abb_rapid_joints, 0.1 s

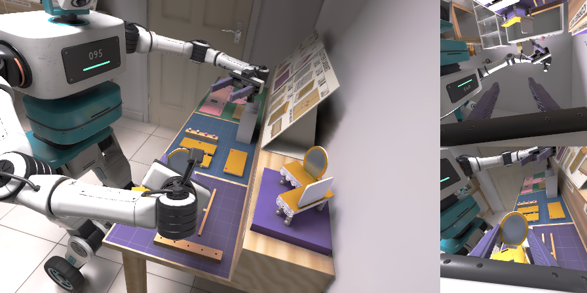R joints 70 27 -48 48 -58 111 -60, 499 -119 1005, -45 79 -42, 86 28 -42, 65. L joints 72 54 -71 67 -11 93 89, 478 195 1086, -23 -97 -1, 97 -23 0, 70. Torso joints 327. Base. Camera 734 -554 1441, -24 77 -59, 91 40 15
T_ROB_R: MoveAbsJ [70.2,26.6,-47.9,48.3,-57.9,111.0,-60.0], vmax, fine, tool0;
T_ROB_R: g_MoveTo 64.5;
T_ROB_L: MoveAbsJ [71.8,54.4,-71.4,66.6,-11.4,92.6,89.0], vmax, fine, tool0;
T_ROB_L: g_MoveTo 69.9;
Set_torso [327.1];
Set_base [0.0,0.0,0.0];

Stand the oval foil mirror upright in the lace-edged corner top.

T_ROB_R: MoveAbsJ [70.0,26.0,-50.9,44.3,-52.1,114.7,-69.1], vmax, fine, tool0;
T_ROB_R: g_MoveTo 54.5;
Set_base [-0.1,0.0,0.0];
